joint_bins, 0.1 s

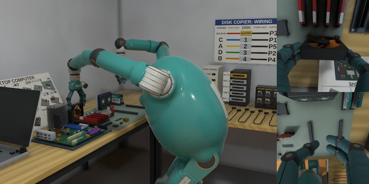R joints 97 112 -51 125 -65 96 -30, 366 -364 187, 0 -1 -100, -31 -95 1, 14, tips 0 -16 146, 12 15 146, -12 14 147. L joints 141 7 -125 41 -34 75 118, 575 -116 85, 0 0 -100, 33 94 0, 87, tips 0 55 146, 12 -50 147, -12 -50 147. Torso joints 382. Base. Camera -87 1540 500, 18 -97 -19, -98 -18 -1

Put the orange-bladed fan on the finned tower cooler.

128 128 128 128 128 128 128 29 128 128 128 128 128 128 128 128 128 128 128 128 128 128 128 128 143 128 127 128 128 128 128 128 128 128 128 128 128 128
